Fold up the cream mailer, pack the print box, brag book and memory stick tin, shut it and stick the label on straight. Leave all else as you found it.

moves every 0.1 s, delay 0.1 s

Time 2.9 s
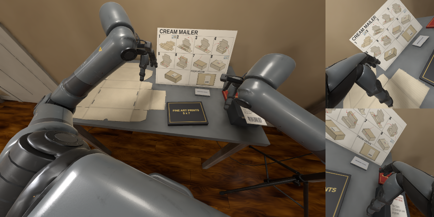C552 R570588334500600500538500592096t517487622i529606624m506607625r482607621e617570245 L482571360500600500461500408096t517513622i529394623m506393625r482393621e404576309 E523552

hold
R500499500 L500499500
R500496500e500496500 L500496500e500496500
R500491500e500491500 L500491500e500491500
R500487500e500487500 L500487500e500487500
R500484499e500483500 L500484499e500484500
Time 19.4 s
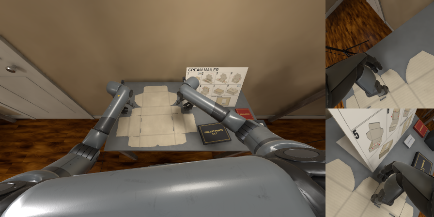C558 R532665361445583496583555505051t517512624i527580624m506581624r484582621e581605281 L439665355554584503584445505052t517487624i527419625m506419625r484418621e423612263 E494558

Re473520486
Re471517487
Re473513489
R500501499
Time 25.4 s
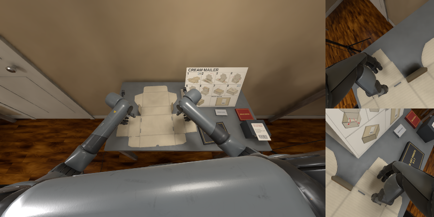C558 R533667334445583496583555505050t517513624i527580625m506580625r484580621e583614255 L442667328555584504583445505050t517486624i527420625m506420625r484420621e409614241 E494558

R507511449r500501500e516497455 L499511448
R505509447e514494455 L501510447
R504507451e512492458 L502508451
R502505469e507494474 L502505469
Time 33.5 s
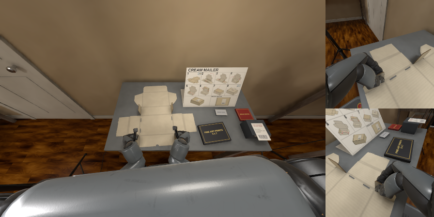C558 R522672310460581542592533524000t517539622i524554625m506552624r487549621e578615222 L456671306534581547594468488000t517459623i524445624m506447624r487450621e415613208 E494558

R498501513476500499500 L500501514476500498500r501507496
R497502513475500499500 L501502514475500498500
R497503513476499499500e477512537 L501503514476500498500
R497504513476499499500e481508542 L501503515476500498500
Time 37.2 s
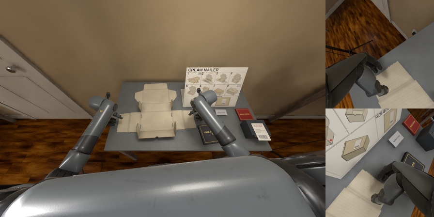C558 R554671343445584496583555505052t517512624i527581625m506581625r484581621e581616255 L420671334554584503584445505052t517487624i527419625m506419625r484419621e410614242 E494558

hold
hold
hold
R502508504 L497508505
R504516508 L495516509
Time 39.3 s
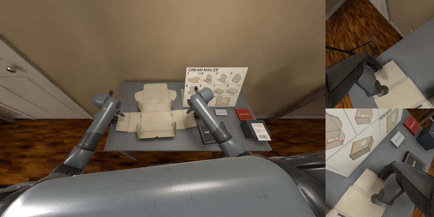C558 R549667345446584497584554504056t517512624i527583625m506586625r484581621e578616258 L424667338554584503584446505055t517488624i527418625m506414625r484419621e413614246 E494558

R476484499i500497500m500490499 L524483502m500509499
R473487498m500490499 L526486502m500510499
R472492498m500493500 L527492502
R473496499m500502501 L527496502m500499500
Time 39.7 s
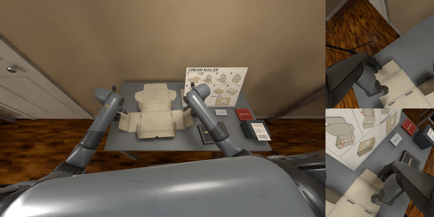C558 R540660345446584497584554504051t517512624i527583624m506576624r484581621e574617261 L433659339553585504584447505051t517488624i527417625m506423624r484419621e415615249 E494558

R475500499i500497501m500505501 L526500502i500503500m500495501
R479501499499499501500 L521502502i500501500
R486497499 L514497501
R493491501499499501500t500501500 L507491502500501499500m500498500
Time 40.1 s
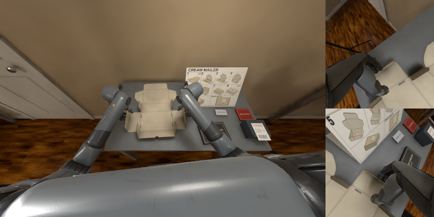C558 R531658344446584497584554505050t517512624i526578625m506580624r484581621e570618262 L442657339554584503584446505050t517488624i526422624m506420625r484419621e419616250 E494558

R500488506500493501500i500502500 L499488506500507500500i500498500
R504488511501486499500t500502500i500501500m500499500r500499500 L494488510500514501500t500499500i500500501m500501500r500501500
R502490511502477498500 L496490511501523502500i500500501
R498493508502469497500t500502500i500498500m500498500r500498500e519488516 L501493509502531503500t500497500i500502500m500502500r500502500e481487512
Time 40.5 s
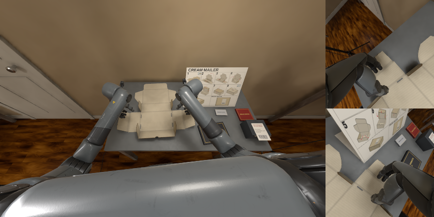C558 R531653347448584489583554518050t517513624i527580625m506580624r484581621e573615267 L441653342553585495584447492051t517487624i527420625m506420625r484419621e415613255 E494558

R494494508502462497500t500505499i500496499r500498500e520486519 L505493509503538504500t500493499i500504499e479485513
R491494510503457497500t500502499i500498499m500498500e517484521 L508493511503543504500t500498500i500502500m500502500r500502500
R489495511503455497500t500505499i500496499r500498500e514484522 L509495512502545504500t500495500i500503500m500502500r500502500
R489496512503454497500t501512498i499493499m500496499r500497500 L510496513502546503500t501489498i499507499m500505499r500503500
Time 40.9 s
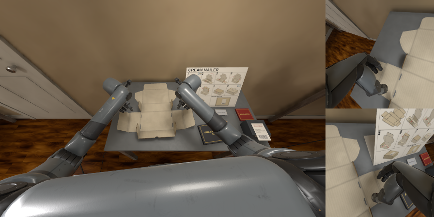C558 R529651350466588466560548564044t517517623i526577624m506578624r485579621e581609276 L444650345537588471568453443044t517483624i526423625m506422625r485421621e407606261 E494558

R488497513502454498500t500501500i500499500m500499500 L511497514502546501500t500499500i500502500m500501500
R487498513502454499500t501508500i500496500m500497500r500497500 L512498514502546500500t500494499i500505499m500503499r500503500
R486499512501454500500t500496502i500502501 L512499514501546500500t500504501i500498501m500501501
R486501512501454501500t500502500i500498500m500499500r500497500 L512501514501546500500t500502500i500499500m500502500r500502500
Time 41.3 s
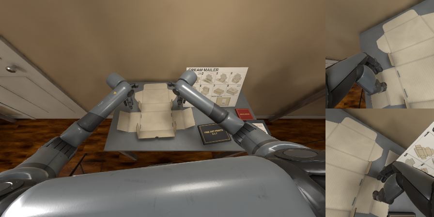C558 R524650355497589455505545589034t517524623i526572624m506576624r485576621e582602286 L447649350508590457516456412034t517477623i526428624m506425624r485425621e405599270 E494558

R487502511501455503500t499497500i500501500m500498500 L511502513502545498500i500499500m500502500r500502500
R488503510502456504500t500499500i500499500m500498500r500498500 L511503511503544496500t500500501i500501500m500503500r500502500
R490503509504458507500t500502500m500499500 L509503510505541492500t500495500i500503500m500501500r500502500
R491504508505461510500t501509499i500496500m500499500r500499500 L507504508507538489500t500499500i500501500m500501500
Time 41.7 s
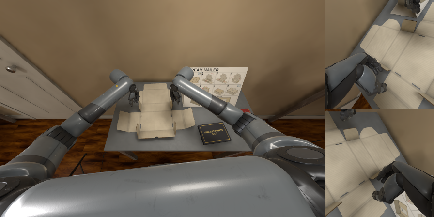C558 R519651360522591465446541573034t517522623i526572624m506573624r485573621e581597292 L452651356483591463455459420036t517479624i526427625m506427624r485427621e405595276 E494558

R493505506505464513500t500501500i500499500 L505505507508535488500
R495506505505466514500t500497500m500499500 L505506506507534487500
R497507504505468514500i500502500 L504507505506533488500
R497508504505469514500 L503507504507532488500
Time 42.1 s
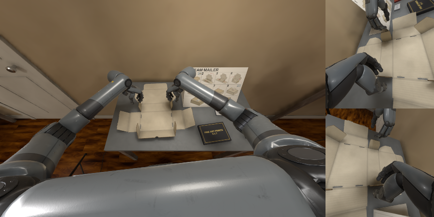C558 R516654363518597483410523536031t517524623i526571624m506573624r485572621e582595294 L454653360486597481415478453034t517478623i526428624m506428624r485428621e406593278 E494558

R498508503504470514500 L502508503507531488500
R498507502504472512500 L501508502506529489500
R499504501503482508500 L501505502504518493500
R500502500
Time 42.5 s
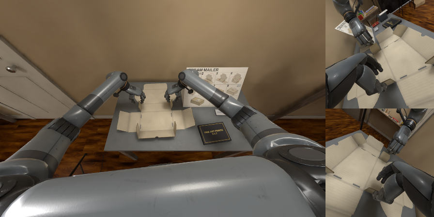C558 R515657365504600494400504496034t517522623i526572624m506572624r485572621e579594296 L455657361497600494400496492034t517479623i526428624m506428624r485428621e410592282 E494558

hold
hold
hold
L499500500
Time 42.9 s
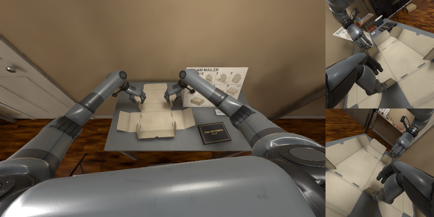C558 R515657365503600494400502494034t517522623i526572624m506572624r485572621e579594296 L455657362498600495400497494034t517479623i526428624m506428624r485428621e410592282 E494558

L498500500
hold
hold
hold
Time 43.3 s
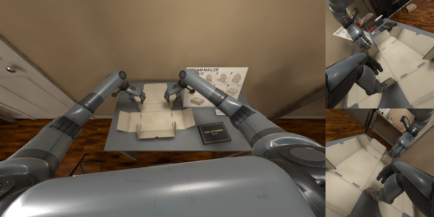C558 R515657365503600494400502494034t517522623i526572624m506572624r485572621e579594296 L455657362497600495400497494034t517479623i526428624m506428624r485428621e409592282 E494558

R500508500r500498500 L500508499r500502500
R500516499t500508499i500496500m500498500r500496500 L500516499t501492499i500504500m500502500r500504500
R500520499t500501500i500499500r500498500 L500520499t500499500i500502500r500501500
R500519499t500503500i500496500m500496500r500495500 L500519500t500496500i500504500m500504500r500504500
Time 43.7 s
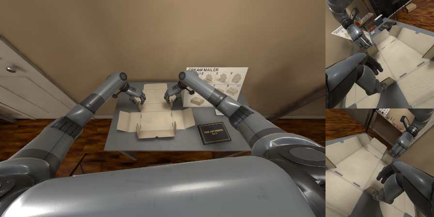C558 R515661365503600494400502494029t517525623i526570624m506571624r485570621e577595296 L455661361498600495400497494030t517475623i526430625m506429624r485430621e412593282 E494558

R500519499t500502501i500496500m500496500 L500519499t500498500i500504500m500504500r500504500
R500518499m500496500r500495500 L500517499t500497500i500504500m500504500
R500511499t500503500i500496500m500496500r500495500 L500510499t500497500i500504500m500504500r500504500
Rt500504500i500496500m500496500r500495500 Lt500497500i500504500m500504500r500504500
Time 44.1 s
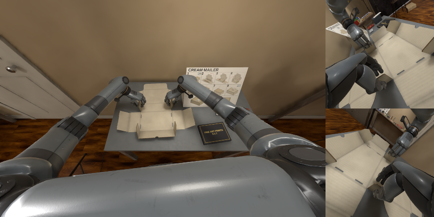C558 R514669364503600494400502494023t517527624i525566624m506567624r486565621e574597296 L455669361498600495400497494023t517473623i525434624m506433624r486434621e415594283 E494558

Rt500504500i500496500m500496500r500495500 L500500500i500504500m500504500r500504500
Rt500504500i500496500m500496500r500495500 Lt500497500i500505500m500505500r500504500
Rt500504500i500496500m500496500r500495500 Lt500497500i500505500m500505500r500504500
Rt500504500i500496500m500496500r500495500 Lt500497500i500505500m500505500r500504500
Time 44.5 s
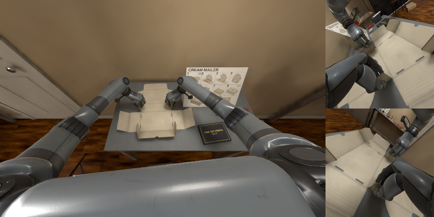C558 R515670364503600494400502494014t517531624i525562625m506562624r486559621e574597296 L455669361497600495400497494015t517470623i525439625m506439624r486439621e415594283 E494558

Rt500504500i500495500m500496500r500495500 Lt500497500i500505500m500505500r500504500
Rt499504500i500495500m500496500r500495500 Lt500497500i500505500m500505500r500504500
Rt499505500i500495500m500495500 L500500499t499497500i500505500m500505500r500504500
Rt500503500i500495500m500495500 Lt499496500i500504500m500505500r500504500
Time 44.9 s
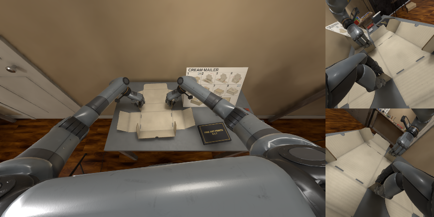C558 R515670364503600494400502494004t517536624i524556625m506557624r487553621e574597295 L455669361498600495400497494005t517466623i524445625m506445625r487444621e415594283 E494558

Rt500499500i500496500m500495500r500500499 Lt500496500r500504500
Rt501510497i500495498m500499499r500498499 Lt501497499i500503499m500501499r500505500
Rt503525490i499489495m500496497r500496498 Lt502482493i499511495m500505497r501506500
Rt505538481i499483491m500493495r500496498 Lt504469485i499518491m500509495r500505498
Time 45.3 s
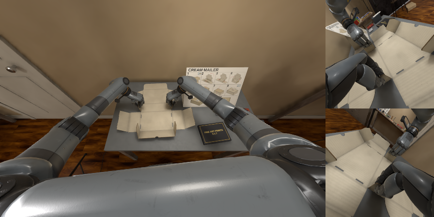C558 R515670364503600494400502494000t517537624i524552624m506553624r487553621e574597296 L455669361497600495400497494001t517465623i524448625m506447625r487448621e415595283 E494558

Rt506537480i498480490m500491495r500494498 Lt505464481i498520489m500510494r500506497
Rt506537480i498479489m500490495 Lr501507497
R499502499r500494497 L501502499t506465481i498521489m500510495r500506497
R499503498502500500500r501493497 L501503499501500501500
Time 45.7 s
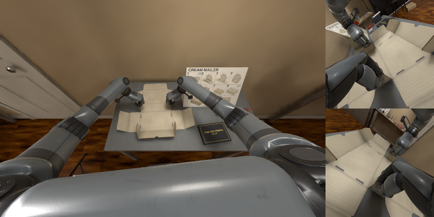C558 R514670364503600494400502494000t516539623i524552624m506553624r487553621e574597295 L455669361498600495400497495000t516463623i524450624m506449623r487449621e415595283 E494558

R500503495509500500500 L500503495508500501500r501507497
R501503491515500500500 L500503490516500502500
R501503487519500500500 L499503486520499502500e470513460
R501504485522500501500 L499505485521499502500
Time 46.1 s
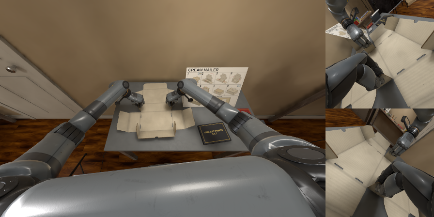C558 R514670363502599510400503494000t516540623i524552624m506553624r487553621e582600287 L456669359496599512400497494000t516463622i524450624m506449624r487449622e406599272 E494558

R502506485522500501500 L499506485521500501500
R502507485520500501500 L500507485520500501500
R502508485518500501500 L500509485518500502500
R501509485516500501500 L499510485515500502500
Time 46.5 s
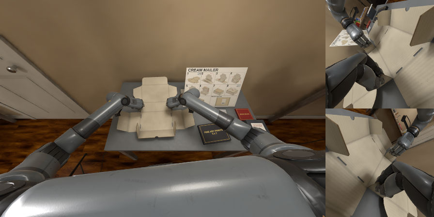C558 R514670358500591540400502495000t516540623i524552624m506553624r487553621e591605272 L456669355495591541400498493000t516463622i524450624m506449624r487449622e399603256 E494558

R499510485509499500500 L497512484509499501500
R497512486501499499500 L495513484502498500500
R496514488496499499500 L494515484496498500500
R496516488493498499500 L494518483492498500500
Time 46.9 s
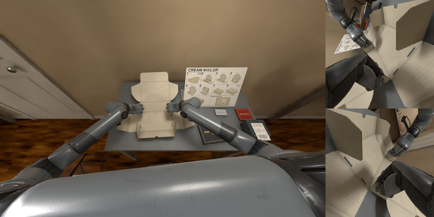C558 R514671353499586551400502495000t515539623i524552624m506553623r487552621e592607266 L455670350494585552400498492000t515463623i524450624m506449623r487449621e397604248 E494558

R496518489491498499500t509536480 L494520484490497500500t509464481i498519490
R497520492489499499500 L493521486488497499500
R497520495489499499500 L492521489487497499500i499516492m500509496r501509496
R496519497490498499500i498476487 L490520492488496500500
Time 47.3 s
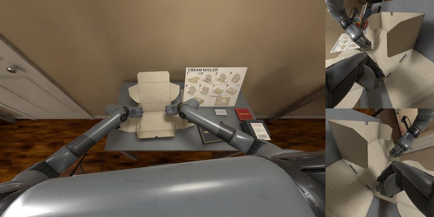C558 R511676349499591541400502492000t516541623i524555625m506553623r487550620e590607270 L454675344494590543400498491000t513464623i524452623m506448624r487446622e396604248 E494558

R497515499492499499500 L491516496492497500500
hold
Rt507534481i498475486 L494507500t512463481r501511495
L495507500
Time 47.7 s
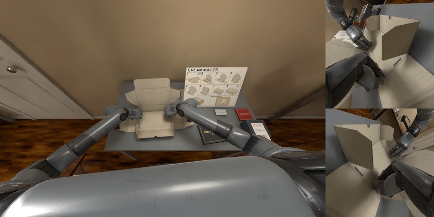C558 R511678348499594535400502490000t517541622i524555625m506553623r487550620e589606272 L453678342494593537401498490000t514464623i524452624m506448624r487446622e397604248 E494558

R501506500
hold
hold
R501505500t503518492i499487494m500496498r500498499
Rt500501500i500499500m500499500r500499500
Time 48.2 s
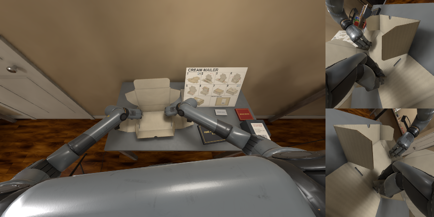C558 R511679348499594535401502490000t517541623i524555625m506553623r487550620e589606272 L454678342494593537401497490000t514464623i524452624m506448624r487446622e397604248 E494558

R501505500t500499500i500501500m500501500r500501500
R501504500t500499500i500502500m500501500r500502500
Rt500499500i500502500m500502500r500502500 L495506500497498500500
R501501499t501499499i500503500m500503500r500502499 L496506500t512463480r501510495
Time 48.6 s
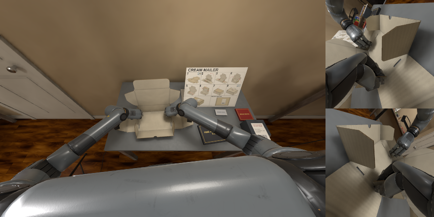C558 R511679347499594534401503490001t517538623i524557625m506555624r487553620e589606271 L453678341494593536401497489000t515464623i524451624m506449624r487446621e397604248 E494558

R504494490496501500500t501492500i501508500m500510500r499508500 L498507500498499500500
R507487481493502500500t501496500i500502500m500504501 L500509500498501500500
R508485477492502501500t500491500i501506500m500507501r499509500 L502509499498502500500m500508496r500507496
R507486476492502501500t500497501i500502500m500503501 L502507499i498520489r500504498
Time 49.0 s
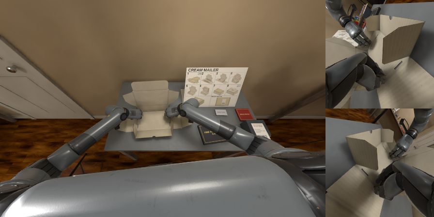C558 R514676341500596528400502492013t517532623i525562625m506561624r486561620e594604268 L454679342494593535400497491000t517463623i524449625m506450623r487451619e398604249 E494558

R504489477492501500500t499495500i501505499m500505500r499506500
R502491477491500500500t499500500i500501500m500501500r500500501 L499504499499500500500t509465481r500501499
R501492477491500501500t500501500 L499504499
R501493478492500501500t500501500
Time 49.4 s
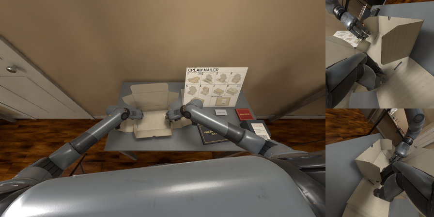C558 R516671331499599516400500493020t517528623i525565625m506565625r486566621e599602264 L455680342494593535400497492000t518462623i524448625m506450623r487452618e398604249 E494558

R501496486495500500500
R500499496 Lt508465481i498522488r500501500
hold
Rt500502500i500496500m500497500r500496500
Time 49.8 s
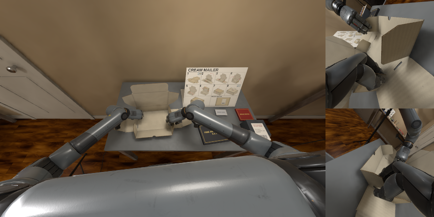C558 R516669325499599510400499493019t517529623i525565625m506565625r486564621e600601263 L454680342494593535400497492000t518462623i524448625m506450623r487451618e398604249 E494558

Rt500504500i499494500m500495500r501494500
Ri499494500m500495500
Rt500504500i499493499m500495500r501494500
Rt500504500i499493499m500495500r501494500
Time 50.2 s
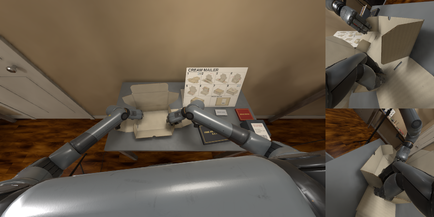C558 R516669325499599510400499493010t517533623i525559625m506560625r486559621e600601263 L455680342494593535400497492000t518462623i524448625m506450623r487451618e398604249 E494558

Rt500504500i499494500m500495500r501494500 Lt507465481
Rt500504500i500495500m500495500r500495499
Rt500501500i500499500m500497500
Rt501514495i499492496m500497498r500497500
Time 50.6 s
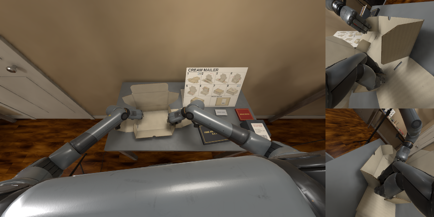C558 R516669325499599510400499493003t517535624i524554625m506554625r487552621e600601263 L455680342494593535400497492000t518462623i524448625m506450623r487451618e398604249 E494558

Rt504528487i499484492m500494496 Lt507465481i498523488r500500501
Rt505537480i498477488m500491494
R498502501499500500500t505533482
R497504502497500500500t505533483i498476488r500499500 Lt506466481r500502499
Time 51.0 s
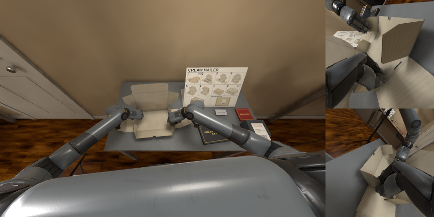C558 R516669325498599510400499493000t517539622i524554625m506553623r487550621e600601264 L455680342494593535400497492000t518462622i524448625m506450623r487451619e398604249 E494558

R499506506493500499500
R500509510490499498500m500491496r501493497
R501511512488499498500
R501513512489500499500r500495497
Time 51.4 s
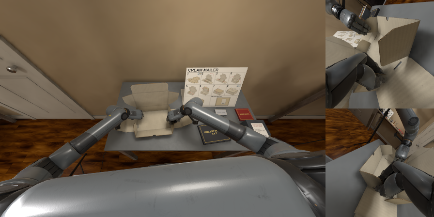C558 R515670329499600499400499493000t516540622i524554625m506552623r487548621e596602271 L455680342494593535400497491000t518462622i524448625m506450623r487451619e398604250 E494558

R502515512492500499500m500491495r500498499
R502516510494500499500
R501517508i498476488r500498499 L500504499500500500500
R502517506498499499500 L500505499503500501500
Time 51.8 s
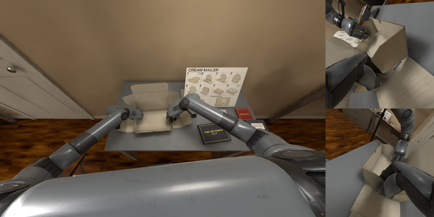C558 R514673333499599488400498494000t516540622i524554625m506552623r487546620e591603277 L455680342495593535400497491000t518462622i524448625m506450623r487451619e398605249 E494558

R502517504 L499505499505500501500
R502517502 L499506498506500501500
R503517501 L499507498509500501500
R503516499 L499508497513500502500
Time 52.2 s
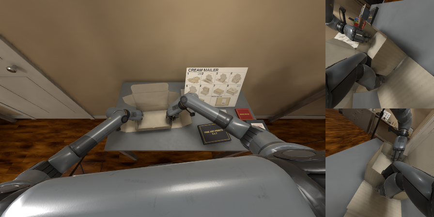C558 R514677336499599487400498493000t516540622i524554625m506552623r488545619e587603279 L455680342494590544400498491000t517462622i524449625m506449624r487451619e398606245 E494558

R502513498 L499509496515500502500
R503511497 L499510496516500503500
R503509498 L498510496518500503500
L498511496518500503500
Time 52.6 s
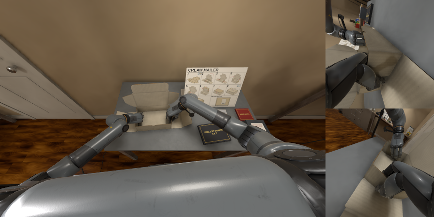C558 R514679337499599487400498493000t516540622i524555625m506552623r488545619e587604280 L455680341493577564400498490000t517462623i524449624m506449624r487450619e400608235 E494558

L498510497511500502500
Rt506531484i498475487r500499500 Lt505465482i498521489m500509495
hold
hold
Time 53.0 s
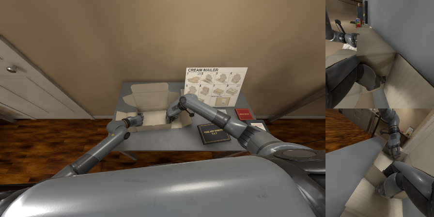C558 R514679337499599487400498493000t517540622i524555625m506552623r488545619e586604280 L455680341491569572401498490000t517462623i524449624m506449624r487450620e401609232 E494558

R502505498t503517494i499487495m500495498 Lt505467483i498520490r500502499
R500502498t499500500i500500501m500500501r500501500 L498508499t504469484i498519490m500508495
R500502498t500499500i500501500m500501500r500502500 L498507499t504470486i499518491
Rt500499499i500501499m500502499r500503500 Lt504471486r500501500
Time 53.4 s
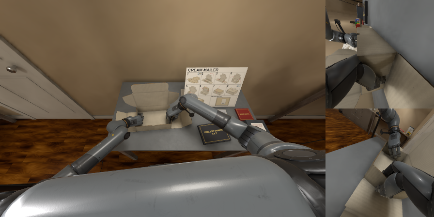C558 R513679336499599487400499493000t516539623i524556626m506553624r488544619e587604279 L455680341491569572401498490000t517463623i524449624m506450624r487450620e401609231 E494558

Rt500499499i500502499m500502499r500503500 Lt504472487i499517492m500507496
R500498500t500502500i500499500m500500499r500501500
R499481502t500496500i501506500m500506501r499506501 Lr500502499
R500463505t501495501r499509501 Lt504473487
